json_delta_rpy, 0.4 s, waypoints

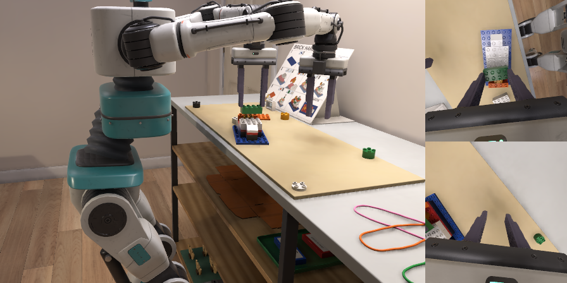R 570 -146 951, 0 0 -100, 65 -76 0, 45. L 396 -41 971, 0 0 -100, -98 18 0, 56. Base. Camera -67 -1140 1204, 28 91 -29, 96 -29 1

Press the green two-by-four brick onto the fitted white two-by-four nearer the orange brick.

{"right": {"position": {"x": -0.1, "y": 0.6, "z": 0.0}, "rotation": {"roll": -0.1, "pitch": -0.1, "yaw": 0.1}}, "left": {"position": {"x": -10.6, "y": -17.6, "z": -4.1}, "rotation": {"roll": -0.1, "pitch": 0.3, "yaw": -6.0}, "grip": 0.36}, "base": {"forward": -0.1, "left": 0.0, "turn_left": 0.0}}
